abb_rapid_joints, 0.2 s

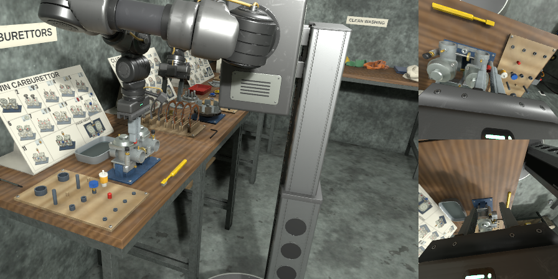R joints 93 50 -100 137 -63 -3 85, 378 -204 1049, 0 34 -94, -100 0 0, 48. L joints 98 10 -113 121 -67 -4 13, 396 89 1004, 0 0 -100, 10 99 0, 11. Torso joints 855. Base. Camera -10 989 1428, 18 -90 -40, -97 -22 6
T_ROB_R: MoveAbsJ [92.8,49.6,-100.2,136.5,-63.2,-3.3,85.3], vmax, fine, tool0;
T_ROB_R: g_MoveTo 48.4;
T_ROB_L: MoveAbsJ [98.3,9.9,-113.4,121.1,-67.2,-4.1,12.8], vmax, fine, tool0;
T_ROB_L: g_MoveTo 10.6;
Set_torso [854.8];
Set_base [0.0,0.0,0.0];

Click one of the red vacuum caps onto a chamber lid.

T_ROB_R: MoveAbsJ [92.8,49.3,-100.2,136.5,-63.2,-3.4,85.6], vmax, fine, tool0;
T_ROB_L: MoveAbsJ [96.9,7.0,-113.6,119.1,-67.0,-4.9,11.4], vmax, fine, tool0;
T_ROB_L: g_MoveTo 0.4;
